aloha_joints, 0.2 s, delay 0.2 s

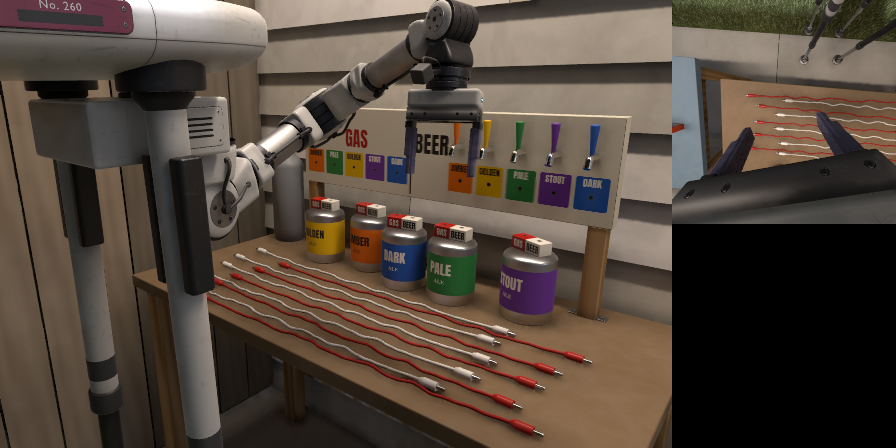R joints -12 108 60 105 54 107 56, 497 -297 403, -17 -6 -98, -31 95 -1, 87. Torso joints 644. Base. Camera -216 -724 539, 71 65 -27, 67 -74 -1
[-0.216, 1.880, 1.047, 1.831, 0.945, 1.860, 0.980, 0.79, 0.644, 0.000, 0.000, 0.000]

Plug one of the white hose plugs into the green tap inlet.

[-0.454, 1.601, 1.195, 1.955, 1.073, 1.532, 0.708, 0.31, 0.644, 0.000, 0.000, 0.000]
